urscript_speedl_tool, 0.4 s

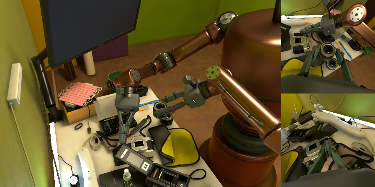R -80 654 571, -10 49 -87, -99 0 12, 0. L 78 592 686, -77 60 22, 27 0 96, 61. Camera 1466, -1 61 80, 100 2 0

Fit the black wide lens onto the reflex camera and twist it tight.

speedl(in_tool([0.000, 0.000, 0.000, 0.00, 0.00, 0.00]), a=5) # right
rq_move(255) # right
speedl(in_tool([-0.028, -0.124, -0.029, 0.50, 0.01, -0.40]), a=5) # left
rq_move(163) # left
